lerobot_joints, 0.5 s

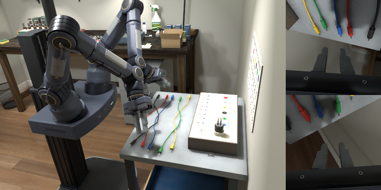R joints -1 33 17 115 97 -70 -6, 470 -256 939, 32 -58 -75, 90 -7 44, 22. L joints -10 40 22 121 89 -73 -8, 457 163 929, 50 50 -70, -86 33 -38, 22. Torso joints 504. Base. Camera 763 -962 1492, -32 82 -47, 94 32 -9
{"right_j1.pos": -0.8, "right_j2.pos": 33.4, "right_j3.pos": 17.3, "right_j4.pos": 115.3, "right_j5.pos": 96.5, "right_j6.pos": -69.5, "right_j7.pos": -5.7, "right_grip.pos": 20, "left_j1.pos": -9.9, "left_j2.pos": 39.8, "left_j3.pos": 22.3, "left_j4.pos": 120.8, "left_j5.pos": 89.2, "left_j6.pos": -73.3, "left_j7.pos": -7.7, "left_grip.pos": 20, "t1.pos": 504.1, "forward.pos": 0.0, "left.pos": 0.0, "turn_left.pos": 0.0}

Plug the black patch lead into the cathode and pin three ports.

{"right_j1.pos": -0.9, "right_j2.pos": 41.9, "right_j3.pos": 19.0, "right_j4.pos": 108.9, "right_j5.pos": 114.0, "right_j6.pos": -77.2, "right_j7.pos": -15.8, "right_grip.pos": 20, "left_j1.pos": -10.5, "left_j2.pos": 48.0, "left_j3.pos": 21.3, "left_j4.pos": 112.2, "left_j5.pos": 106.8, "left_j6.pos": -82.1, "left_j7.pos": -15.0, "left_grip.pos": 20, "t1.pos": 504.2, "forward.pos": 0.0, "left.pos": 0.0, "turn_left.pos": 0.0}
